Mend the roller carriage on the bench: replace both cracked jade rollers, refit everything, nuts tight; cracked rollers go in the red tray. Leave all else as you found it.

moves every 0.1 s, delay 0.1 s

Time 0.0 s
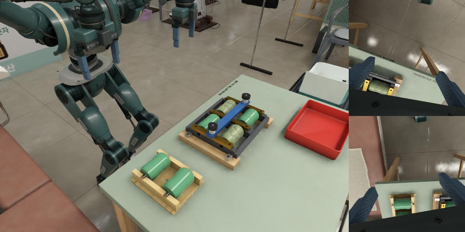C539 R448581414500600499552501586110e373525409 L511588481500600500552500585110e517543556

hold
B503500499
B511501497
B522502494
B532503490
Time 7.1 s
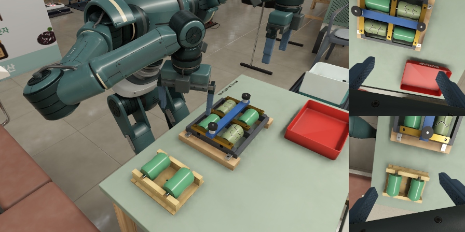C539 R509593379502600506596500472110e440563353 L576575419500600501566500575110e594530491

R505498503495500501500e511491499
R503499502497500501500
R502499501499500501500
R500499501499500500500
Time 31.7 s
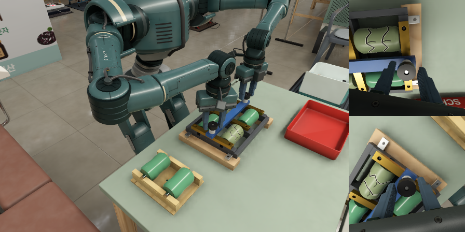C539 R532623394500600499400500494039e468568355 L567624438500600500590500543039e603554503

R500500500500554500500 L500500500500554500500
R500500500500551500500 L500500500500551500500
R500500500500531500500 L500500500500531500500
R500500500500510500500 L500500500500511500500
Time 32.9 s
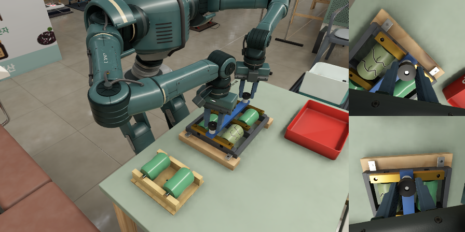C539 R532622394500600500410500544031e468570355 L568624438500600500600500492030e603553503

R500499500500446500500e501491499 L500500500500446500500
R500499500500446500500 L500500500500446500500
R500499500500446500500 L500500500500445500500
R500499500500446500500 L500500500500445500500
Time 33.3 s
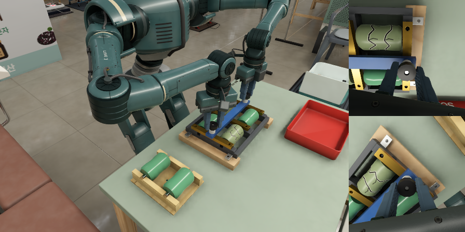C539 R532622394500600500407500464031e468568355 L567624438500600500573500568030e603553502

R500499500500445500500 L501500500500446500500e500498500
R500499500500445500500 L501500500500446500500
R500499500500446500500 L501500500500445500500
R499499500500446500500 L501500500500445500500
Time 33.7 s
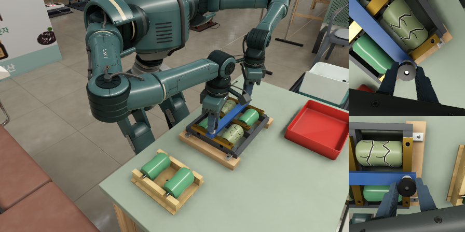C539 R532622394501600499464500407031e468566355 L567624438500600500499500600030e603553502

R499499500500445500500 L501500501500446500500
R499499500500445500500 L501500501500446500500e500498501
R499499500500446500500 L501500501500445500500
R499499500500446501500 L501500501500445500500
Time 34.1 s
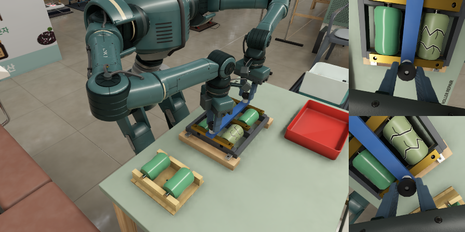C539 R532622394501600500545499411031e468565355 L567624437500600500425500566030e603554502

R499499500500446501500e502494500 L500500501500445500500
R499499500500446500500 L500500501500446500500
R499499499500445500500 L500499501500446500500e500497501
R500499500500445501500 L500499501500446500500
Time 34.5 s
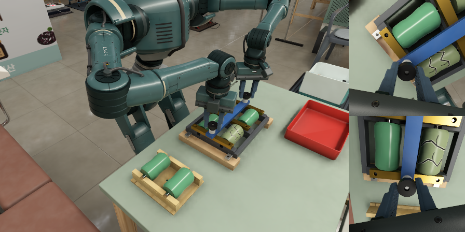C539 R532622394501600500596499472031e468564355 L568624437500600500401500489030e603554503

R500499500500446501500 L500499501500446500500
R500499500500446500500e500496500 L500500501500445500500
R500500500500446500500 L499500501500445500500
R500500500500446500500 L499500501501446500500
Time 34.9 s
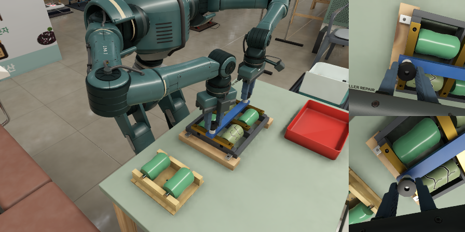C539 R532622394500600500585500553031e468563355 L568623438500600499442500419030e603554503

R500500500500446500500 L499500501501446501500
R500499500500445500500 L499499500500446501500
R500499500500445500500 L499499500500446500500
R500499500500446500500e501494500 L499499500500446500500e500499500
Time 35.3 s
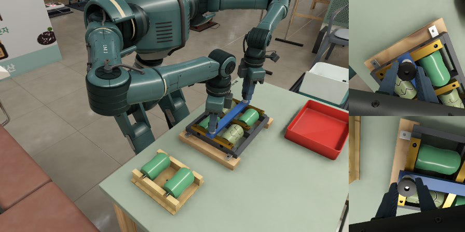C539 R532622394500600500518500598031e468562355 L568623438500600500520500402030e603555503

R500499500500450500500 L500499500500449500500
R500499500500469500500 L500499500500469500500
R500500500500489500500 L500500500500489500500
hold
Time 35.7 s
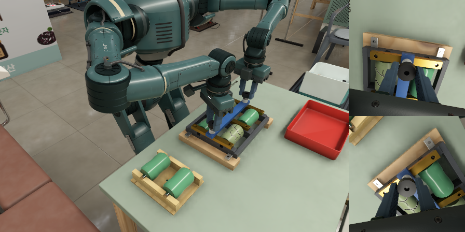C539 R532621394500600500460501592031e469560355 L568623438500600500571500430030e603555503

hold
R500499500 L500499500
R500497500 L500497500
R500490500 L500490500
R498484499500501500500 L500484502500501500500
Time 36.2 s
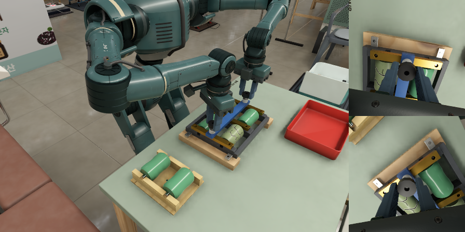C539 R532621394500600499460501592031e469560355 L568622438500600500572500430030e603554503

R489488493500504500500 L503488512500503500500
R480496487500507500500 L506496524500504500500
R473504482500511500500 L508504534500506500500
R470511480500513501500 L510511538500508500500
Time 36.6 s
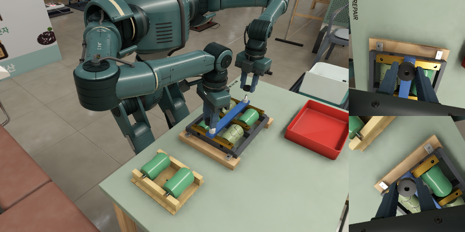C539 R527616391501600499465501594031e462558353 L569618443500600500569500428030e604553509

R472522482500513501500 L509521535500507500500e499506538
R478532485500512500500 L507531528500506500500
R485538489500510500500 L505538519501506500500
R491540494500507500500 L504541512501505500500
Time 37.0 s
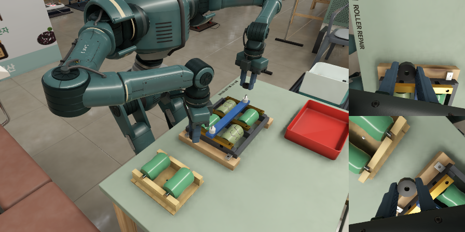C539 R515626383500600500485500599031e448562353 L573627458500600500561500421030e604556525

R496536497500504500500 L502537507
R498529499500502500500 L501530503500501500500
R499520500 L500521500
R500513500 L500513500
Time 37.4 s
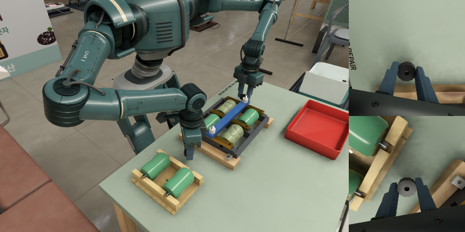C539 R512641382500600500492500600031e446568353 L574643462500600501557501418030e603564527

R500507500 L500507500
R500504500 L500504500
R500502500 L500502500
hold
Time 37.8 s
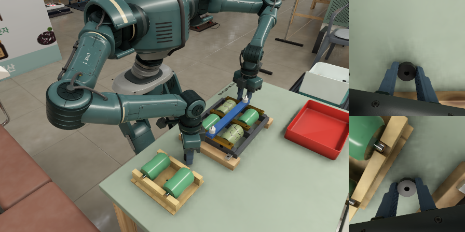C539 R512646382500600500492500600031e446570354 L574647462500600500557500418030e603566526

hold
R500500500500500500512 L500501500500500500512
R500499500
hold
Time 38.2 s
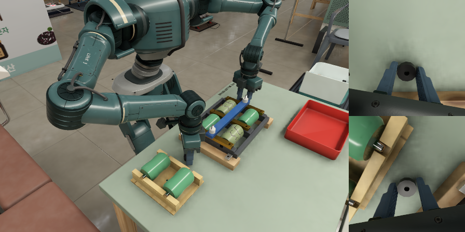C539 R512646382500600500492500600040e446570354 L574647462500600500557500418038e603566526

L500499500
L500498500
R500497500 L500496500
R500489500 L500488500
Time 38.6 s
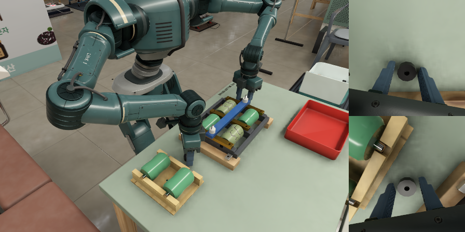C539 R512645382500600500492500600043e446570354 L574646462500600500557500418042e603566526

R500480500e498488498 L500478500e501487503
R500475500 L499471498500503500500
R500473500500501500500 L499468496500506500500
R503470502500504500500 L497464490500512500500
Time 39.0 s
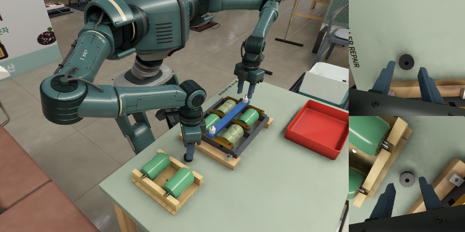C539 R512636382500600500492500600043e445566353 L574636461500600500554500416042e603561527

R508467505500508500500 L495462483500517500500
R517467511500513501500 L493465475500520500500
R525469516500517501500 L492471469500522500500e501482467
R531476520500519500500 L492480465500524500500
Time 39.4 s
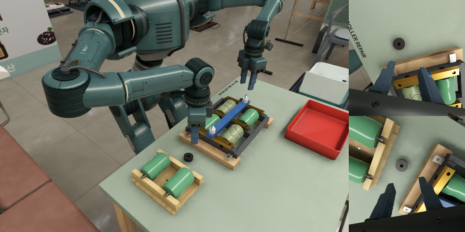C539 R518622385500600499508501600043e449561353 L571620452500600500530500405042e604554521

R531485521500519500500 L492489465500525500500
R526495517500518500500 L493500472500523500500
R519504512500516500500 L495509482500518500500
R510513507500509499500e512502503 L498516492500510500500
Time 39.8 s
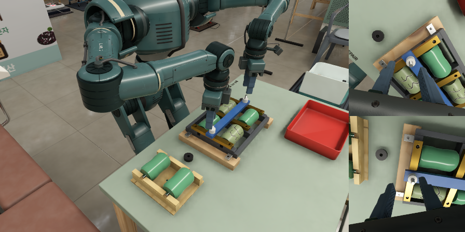C539 R530616393500600500535501594043e466559354 L568617439500600500495500400042e603551505

R502519502e504506502 L500520498
R500520500e499509500 L501520500
R499517500 L500517499
R500511500500500500500 L500511500
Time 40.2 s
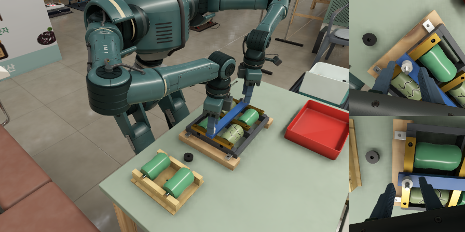C539 R532624394500600499540500592043e469562355 L568626438500600500489500401042e603554502

R500507499 L500506500
hold
L500501500
hold
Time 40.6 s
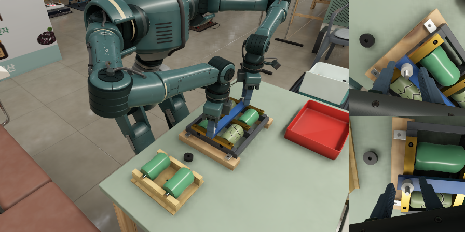C539 R532627394500600499540500592043e469563355 L568628438500600500489500401042e603556502

hold
R500500500500500500472 L500500500500500500473
hold
hold
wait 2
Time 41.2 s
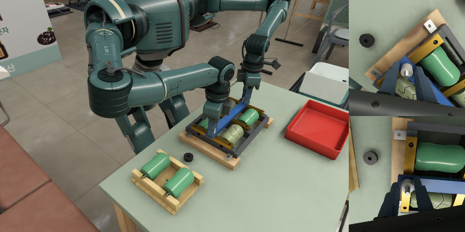C539 R532627394500600499540500592021e469563355 L568628438500600500489500401023e603556502

hold
R500495500 L500495500
R500488500 L500487500
R500480500 L499480500
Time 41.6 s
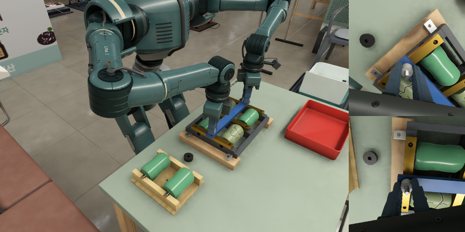C539 R532626394500600500540500592018e469563355 L568627438500600500489500401018e603556502

R500476500 L499476501
R494480499500502500500 L499480507500503500500
R485489498500505500500 L499489517500508500500
R474500497500507500500 L499500529500512500500
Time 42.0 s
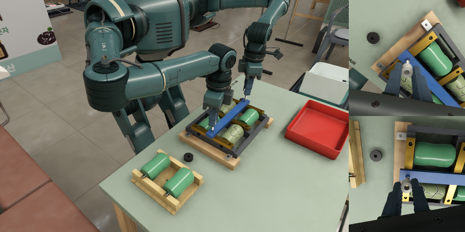C539 R531617394500600499541500591018e467559354 L567618439500600500487500401018e603552504

R464510496500508500500 L499510540500513500500
R460519495500508500500 L498519545501512500500
R460525496501507500500 L497525545501512500500
R465531496501506501500 L498531540500512500500e496513537
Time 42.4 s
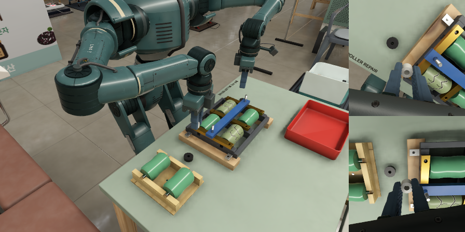C539 R516621392501600499552500586018e453561353 L567622455500600500469500405018e604554519

R472537497500507501500 L499537534500511500500
R480538498500506500500e482511503 L500539525501509500500
R488534499500503500500 L500536515501506500500
R495527499500502500500 L500528507500503500500
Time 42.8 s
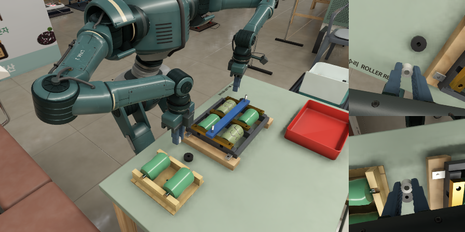C539 R503636391500600500560500580018e440567354 L566637470500600500454500411018e602561533

R499518500 L500518502
R500510500 L500510500
R500505500 L500505499
R500502500 L500503499
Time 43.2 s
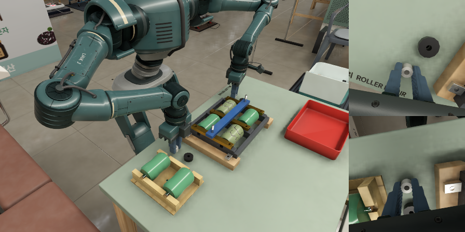C539 R502645391500600500561500579018e440570354 L566646472500600500451500413018e602565533

hold
hold
R500500500500500500514 L500501500500500500521
R500499500
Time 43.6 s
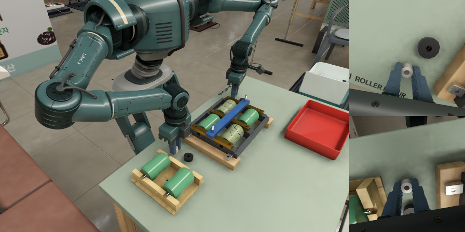C539 R502646391500600500561500579018e440570354 L566646472500600500451500413018e602565533

L500500500
hold
R500499500
R501497500 L500497500
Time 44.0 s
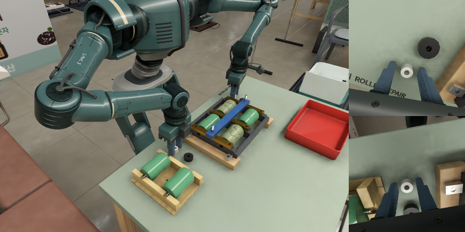C539 R502645391500600500561500579032e440570354 L566647472500600500451500413039e602565533

R500489500 L500489500
R500480499 L500479500500501500500
R502471497 L499469498500505500500e501482503
R504466493500501500500 L498462494500511500500
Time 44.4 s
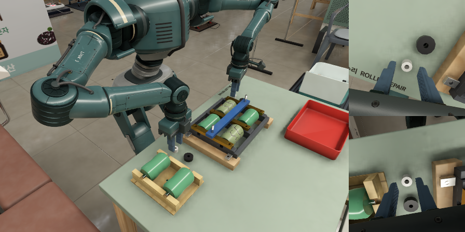C539 R502639391500600500561500579032e439568354 L566640472500600500450500413039e602563534

R508464486500502500500 L495460483500522500500
R514464478500502500500 L492461474500532500500
R517470473500503500500 L490468464501536500500
R517478472500503501500 L487478457501537500500
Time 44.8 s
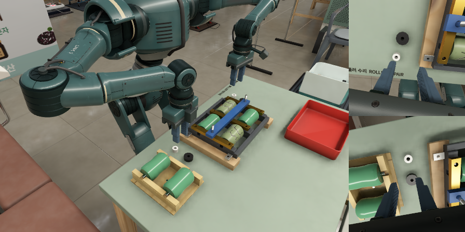C539 R507623383501600500563500577032e438562354 L564623463500600500421500438039e603554528

R515487476500502500500 L485488452500536500500e500489445
R511493483499502500500 L485495451500535500500e496493446
R507497490 L486501451500535500500e492499448
R504499494 L486506451499536501500
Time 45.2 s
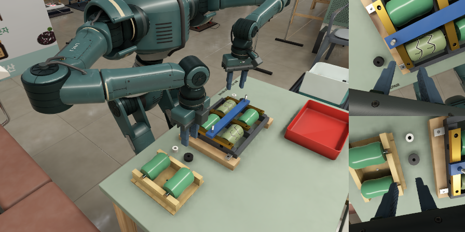C539 R512617374500600500566500575032e440559353 L557618442500600501401500489039e603549503

L486510452499538501500
L487513455499539500500
L490515464499538500500
L493516475499533500500
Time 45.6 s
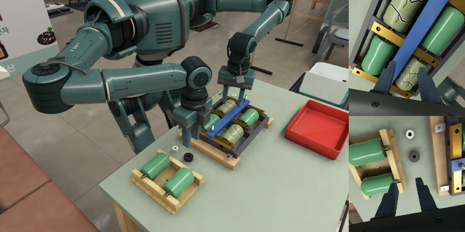C539 R513617373500600499566500575032e441559353 L550623422500600501411499546039e596553482

L497517487500520500500
L500517496
L501513500
L501508500
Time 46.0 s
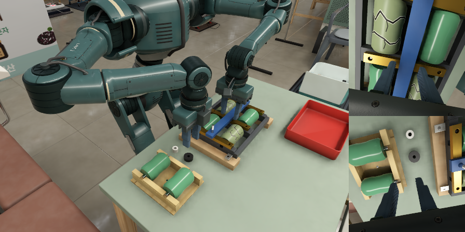C539 R513617373500600499566500575032e441559353 L549630417500600501425499566039e593557475

hold
hold
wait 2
L500500500500500500480
hold
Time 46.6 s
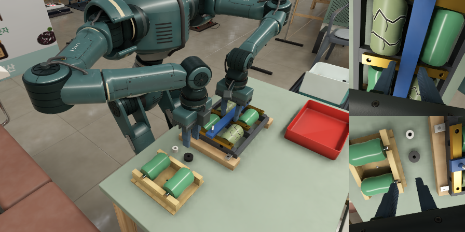C539 R513617373500600499566500575032e441559353 L549631417500600501425499566039e593559475

hold
hold
hold
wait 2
L500497501
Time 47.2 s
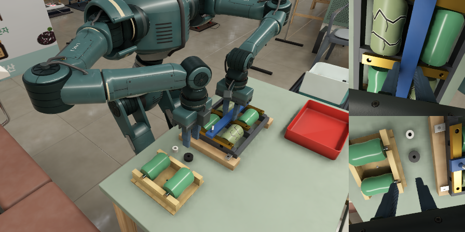C539 R513617373500600499566500575032e441559353 L549631417500600501425499566025e593559475

L500493501
L500484500
L500475500
L499471500
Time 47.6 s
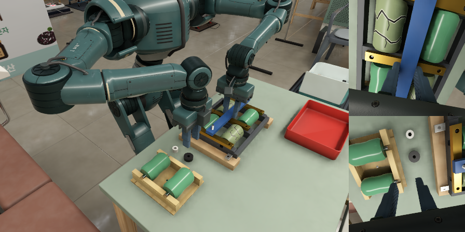C539 R513617373500600499566500575032e441559353 L549626417499600501425499566025e593557476

L501474502500498500500
L508481508500489500500e505487511
L516489517500478500500e509489520
L525495526500473500500
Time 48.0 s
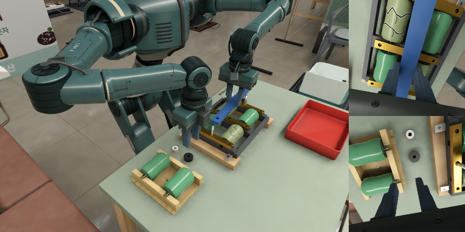C539 R513617373500600499566500575032e441559353 L552617419500600501418499557025e594551479

L532498532500472500500
L535500535500473500500
L535502536500476500500
L535504536500478499500
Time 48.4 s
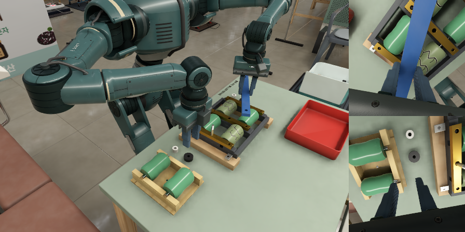C539 R513617373500600499566500575032e441559353 L566616434499600500402499518025e601549496

L535506536501479499500
L534508535501479500500e502502546
L534509535500479500500
L534511534500480500500
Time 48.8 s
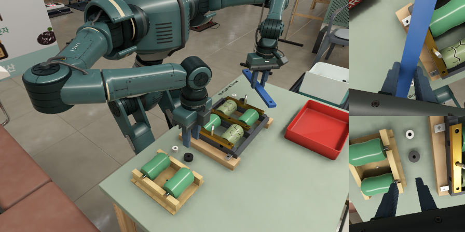C539 R513617373500600499566500575032e441559353 L582619449500600500401500485025e604551517

L533514534500479500500
L532518533500477500500
L531522531500476500500
L528528528501475500500
